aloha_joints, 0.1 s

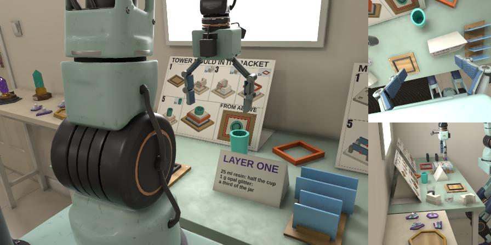R joints -5 7 5 113 -1 60 10, 423 63 1008, 0 0 -100, 0 -100 0, 138. Torso joints 305. Base. Camera -178 -235 1230, 78 52 -36, 53 -84 -6
[-0.082, 0.123, 0.087, 1.972, -0.011, 1.048, 0.173, 1.00, 0.305, 0.000, 0.000, 0.000]

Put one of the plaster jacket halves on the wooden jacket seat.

[-0.082, 0.123, 0.087, 1.971, -0.012, 1.048, 0.175, 1.00, 0.305, 0.000, 0.020, 0.000]
